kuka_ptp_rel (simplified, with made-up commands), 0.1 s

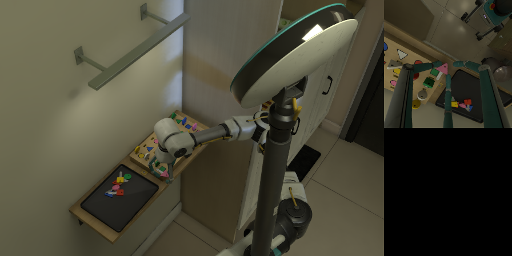R joints 95 35 -81 116 90 -98 -25, 555 -74 43, 8 -1 -100, -26 97 -3, 36, tips 0 -25 200, 19 11 199, -22 13 200. Torso joints 299. Base. Camera -318 537 1514, 51 -43 -74, -62 -78 3

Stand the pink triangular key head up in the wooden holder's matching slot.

PTP_REL {A1 0.23, A2 0.01, A3 -2.19, A4 3.31, A5 -4.79, A6 -0.12, A7 2.95}
GRIP(39.6)
